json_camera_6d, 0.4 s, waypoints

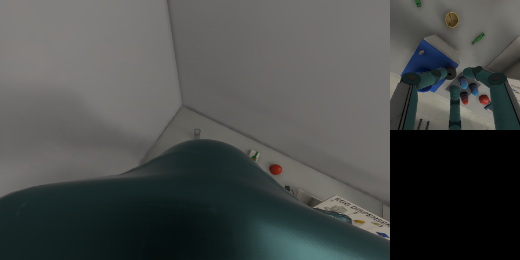R 445 401 695, 6 43 90, 93 30 -21, 34, tips 0 -25 152, 22 13 152, -22 13 152. Base. Camera 962, 0 -42 -91
{"arm": {"position": [0.445, 0.401, 0.695], "rotation": [0.355, -0.853, 0.382, 0.932, 0.295, -0.208], "gripper": 0.034, "thumb": [0.000, -0.025, 0.152], "index": [0.022, 0.013, 0.152], "middle": [-0.022, 0.013, 0.152]}, "base": [0.000, 0.000, 0.000]}

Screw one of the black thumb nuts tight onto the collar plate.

{"arm": {"position": [0.445, 0.400, 0.696], "rotation": [-0.536, -0.747, 0.393, 0.842, -0.505, 0.189], "gripper": 0.034, "thumb": [0.000, -0.025, 0.153], "index": [0.022, 0.012, 0.153], "middle": [-0.022, 0.012, 0.152]}, "base": [0.000, 0.000, 0.000]}
